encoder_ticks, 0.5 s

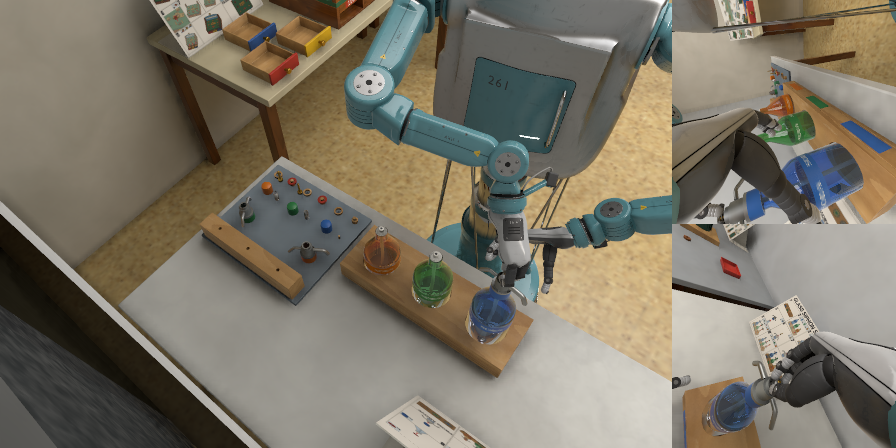R joints 83 3 -96 95 42 -70 74, 442 117 1045, 4 2 -100, 88 47 4, 6, tips 15 35 124, 24 55 125, 6 57 125. L joints 49 60 -106 120 -52 -21 35, 353 133 914, 80 -16 -57, 20 98 0, 96, tips 15 20 119, 21 -113 120, 4 -114 121. Torso joints 423. Base. Camera 970 132 1896, -46 -35 -82, -50 86 -9
2995,2082,953,3130,2523,1254,2888,6,15,35,124,24,55,125,6,57,125,2609,2727,846,3412,1453,1804,2444,96,15,20,119,21,-113,120,4,-114,121,423,0,0,2048

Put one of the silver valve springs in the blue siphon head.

2995,2082,953,3130,2523,1254,2888,15,15,30,124,24,62,125,6,63,125,2609,2727,846,3412,1453,1804,2444,96,16,20,120,22,-113,120,4,-113,121,423,0,0,2048
